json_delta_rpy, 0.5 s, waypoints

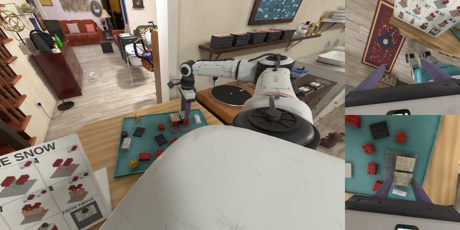R 329 -594 73, 0 0 -100, 66 -75 0, 63. L 269 258 382, 0 0 -100, 0 -100 0, 128. Base. Head -60 40. Camera 112 -74 534, 38 -66 -65, -87 -50 0

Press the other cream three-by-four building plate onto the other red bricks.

{"right": {"position": {"x": 3.3, "y": 1.4, "z": -3.8}, "rotation": {"roll": 0.5, "pitch": 0.2, "yaw": 0.0}, "grip": 0.41}, "left": {"position": {"x": -0.2, "y": 0.3, "z": -0.3}}, "base": {"forward": -0.2, "left": 0.0, "turn_left": 0.0}, "head": {"pan": 0.1, "tilt": 0.0}}
